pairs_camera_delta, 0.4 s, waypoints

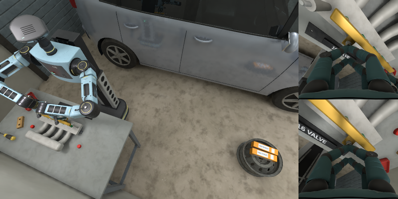R -791 80 1143, -1 30 95, -92 36 -12, 0, tips 18 -4 130, 19 6 130, -19 5 130, -19 -5 130. L -650 122 1110, -1 30 95, -92 37 -12, 0, tips 19 6 130, 19 -4 130, -19 -5 130, -19 5 130. Base. Camera 1950, -6 -47 -88

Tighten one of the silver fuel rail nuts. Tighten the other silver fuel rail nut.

R: position x=+19 y=+5 z=+2 rotation rx=+5.0 ry=+29.8 rz=+56.2 thumb thumb_x=+1 thumb_y=+16 thumb_z=-8 index index_x=+0 index_y=-24 index_z=-15 middle middle_x=+0 middle_y=-24 middle_z=-14 ring ring_x=+0 ring_y=+23 ring_z=-14 | L: position x=+20 y=+6 z=+1 rotation rx=+4.8 ry=+29.8 rz=+56.2 grip=+1 thumb thumb_x=-1 thumb_y=-15 thumb_z=-8 index index_x=+0 index_y=+25 index_z=-14 middle middle_x=+0 middle_y=+23 middle_z=-15 ring ring_x=+0 ring_y=-23 ring_z=-15 | base forward=+0 left=+1 turn_left=+0.0
